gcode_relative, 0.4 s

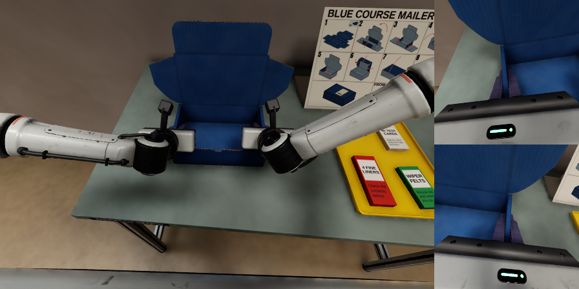R 557 -116 25, 79 -1 -61, -2 -100 -1, 9. L 546 129 25, 79 -1 -61, -2 -100 0, 10. Base. Head 2 54. Camera 138 3 497, 59 2 -80, 3 -100 0

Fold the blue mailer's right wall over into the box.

T1 G91 G1 X-0.2 Y2.5 Z9.0 A0.0 B1.1 C0.2 S7.6
T2 G91 G1 X-0.2 Y-0.5 Z9.9 A0.0 B1.4 C0.4 S7.6
